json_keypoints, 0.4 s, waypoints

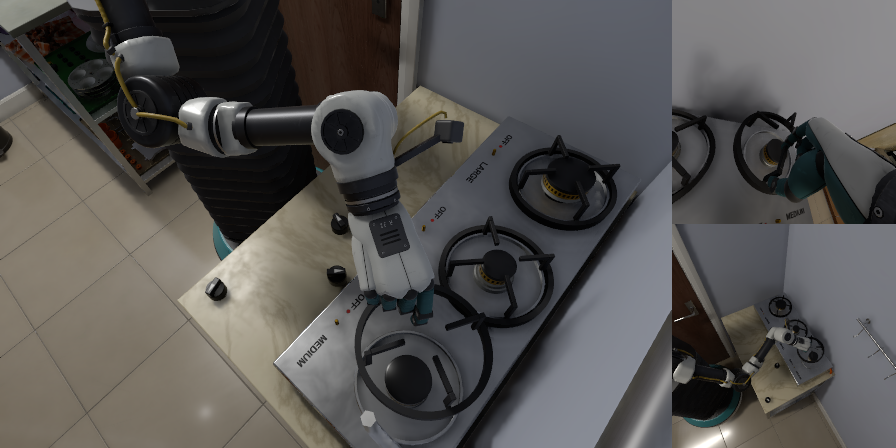R 474 -601 203, 6 -12 -99, 43 -89 13, 28, tips 16 17 124, 16 75 125, 6 45 63, -10 43 56, -22 41 51. Base. Camera 461 -792 683, -16 51 -84, 98 15 -9
{"arm": {"points": [466.8, -587.3, 321.5, 463.8, -579.9, 199.4, 484.5, -622.4, 205.7], "thumb": [15.6, 17.3, 124.4], "index": [16.0, 74.6, 125.4], "middle": [6.3, 45.4, 62.6], "ring": [-10.1, 43.1, 55.7], "little": [-21.8, 41.4, 51.2]}, "base": [0.0, 0.0, 0.000]}

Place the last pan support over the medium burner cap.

{"arm": {"points": [472.9, -608.8, 297.1, 473.3, -610.1, 176.0, 480.3, -641.3, 180.7], "thumb": [17.5, 42.1, 118.5], "index": [18.2, 50.6, 119.2], "ring": [-10.2, 43.4, 55.5], "little": [-21.3, 41.1, 51.5]}, "base": [0.2, -0.6, 0.000]}
